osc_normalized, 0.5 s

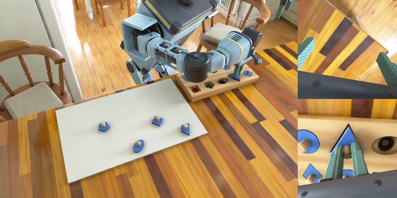R 466 13 69, -1 0 -100, -16 -99 0, 15. L 463 400 245, 0 0 -100, 0 100 0, 110. Base. Camera 748 -935 853, -46 49 -74, 73 68 0

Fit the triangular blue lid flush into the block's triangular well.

[0.004, -0.002, -0.090, 0.000, 0.000, 0.000, 0.85, 0.000, 0.000, 0.000, 0.000, 0.000, 0.000, -1.00, 0.000, 0.000, 0.000]
